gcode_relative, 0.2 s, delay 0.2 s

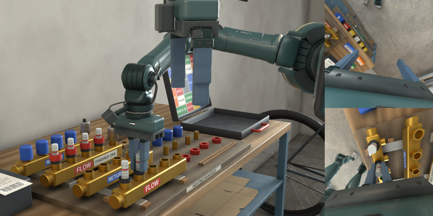R 516 -150 106, 1 0 -100, 71 -70 1, 15. L 501 231 363, 0 0 -100, 0 100 0, 110. Base. Camera 660 818 480, -20 -95 -24, -98 20 0

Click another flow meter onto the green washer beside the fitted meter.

T1 G91 G1 X0.4 Y0.4 Z5.1 A0.0 B0.0 C0.0 S11.3
